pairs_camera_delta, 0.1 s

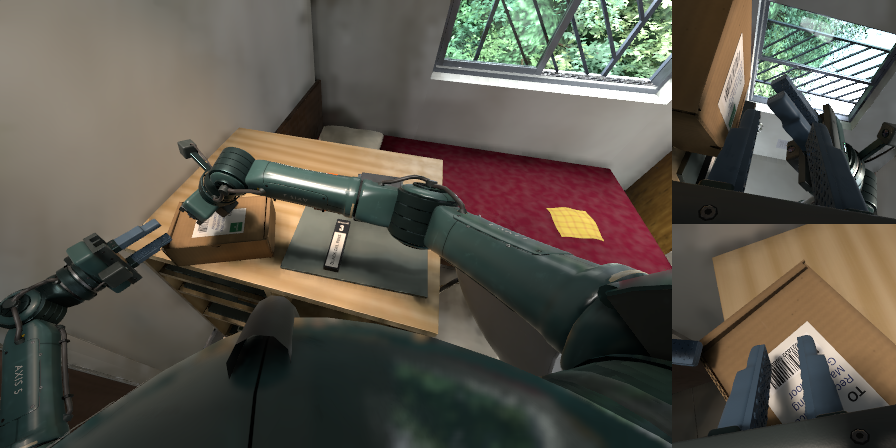R -300 -33 565, -66 25 71, 38 -71 59, 21. L -359 18 523, 63 -59 50, 0 -65 -76, 35. Base. Head -12 50. Camera 540, 0 -64 -77

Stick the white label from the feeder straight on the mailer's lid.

R: position x=+20 y=-19 z=-36 rotation rx=-0.1 ry=+0.0 rz=-0.1 grip=+14 | L: position x=+0 y=-19 z=-23 rotation rx=+0.0 ry=+0.1 rz=-0.1 | base forward=+0 left=+0 turn_left=+0.0
